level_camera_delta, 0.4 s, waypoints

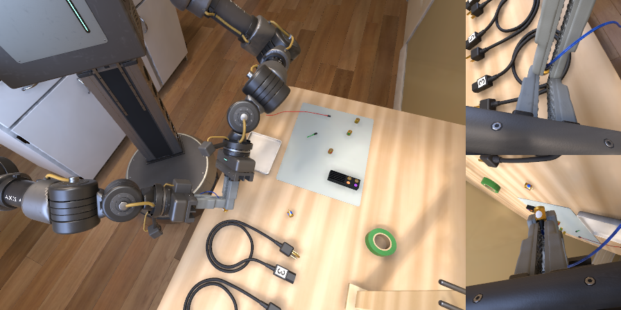R -74 537 185, 85 52 13, -47 61 64, 5. L -54 550 187, -21 63 -74, -48 60 64, 11. Camera 636, -7 86 50, 100 8 0

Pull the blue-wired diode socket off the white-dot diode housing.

R497492505500500500495 L500500500500500500489
